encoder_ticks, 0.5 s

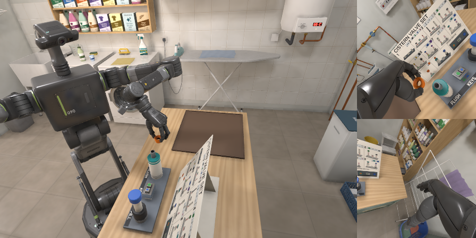R joints 113 43 -71 78 -102 96 -147, 545 -270 1318, 0 0 -100, 100 0 0, 96, tips 15 -12 123, 21 106 124, 4 106 125, -13 107 122, -28 104 102. L joints 105 52 -97 123 63 -93 95, 448 221 1085, 0 0 -100, -91 -42 0, 26, tips 15 -26 124, 24 -67 125, 5 -67 125, -10 -42 56, -22 -42 51. Torso joints 349. Base. Camera 1071 -82 1654, -68 46 -57, 59 80 -6
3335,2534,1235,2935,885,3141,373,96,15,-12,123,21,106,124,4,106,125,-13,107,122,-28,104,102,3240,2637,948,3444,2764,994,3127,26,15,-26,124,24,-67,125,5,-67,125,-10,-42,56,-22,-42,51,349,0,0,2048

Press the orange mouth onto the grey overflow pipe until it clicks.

3336,2535,1236,2936,885,3143,374,96,15,-12,123,21,106,124,4,106,125,-13,107,122,-28,104,102,3205,2558,936,3436,2737,985,3203,12,19,-63,108,21,-47,118,5,-48,117,-10,-42,56,-22,-42,51,349,0,0,2048
